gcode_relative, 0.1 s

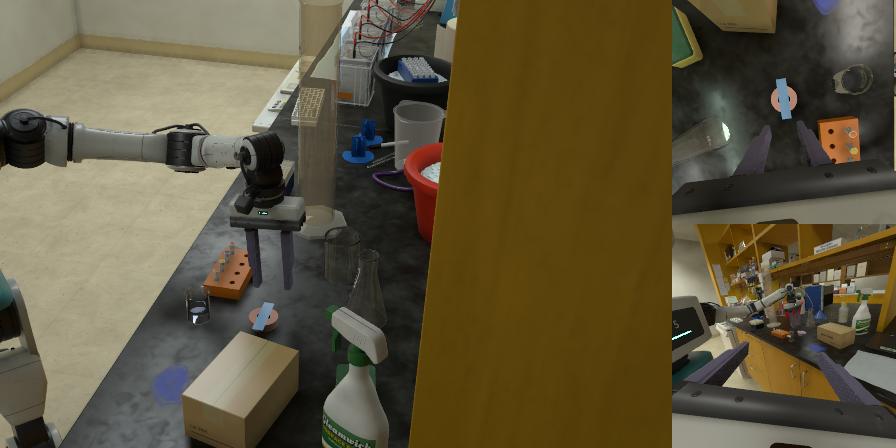R 451 -90 213, -9 98 -18, 97 5 -25, 128. L 478 546 61, 11 1 -99, -71 -70 -8, 48. Camera 1550 -60 935, -70 49 -52, 55 83 3

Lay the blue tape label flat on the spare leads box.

T2 G91 G1 X-0.1 Y0.0 Z0.0 A0.0 B0.0 C0.0 S40.8
